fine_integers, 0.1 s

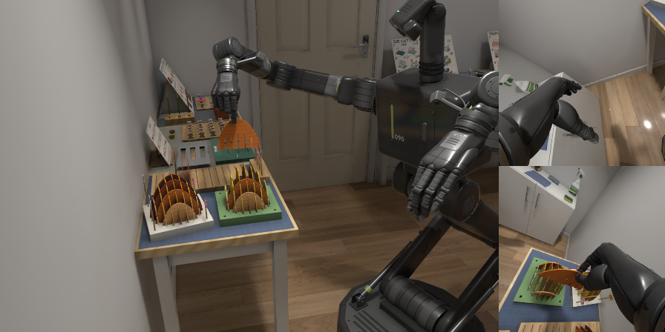R 518 -292 274, 4 13 -99, 55 82 13, 0, tips 15 40 124, 17 52 125, 7 45 63, -10 42 56, -22 42 51. L 384 301 230, 0 0 -100, -100 0 0, 96, tips 15 12 123, 21 -106 124, 4 -106 125, -13 -107 122, -28 -104 102. Base. Camera 1027 755 629, -43 -81 -40, -87 49 -5
51772,-29248,27402,9129,29973,2108,0,1505,4042,12381,1655,5213,12507,670,4526,6287,-1046,4216,5589,-2193,4174,5084,38384,30068,23046,22223,-22198,-24,9600,1506,1198,12309,2108,-10567,12423,400,-10621,12529,-1252,-10688,12155,-2814,-10439,10221,0,0,0

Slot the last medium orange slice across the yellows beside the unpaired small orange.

51670,-28031,24625,7809,30408,2082,0,1626,5215,11921,1837,4055,12042,670,4437,6325,-1069,4239,5569,-2147,4175,5073,38411,30094,23018,22223,-22199,-13,9600,1507,1198,12309,2108,-10567,12423,400,-10621,12529,-1252,-10688,12155,-2814,-10439,10221,-2,0,1
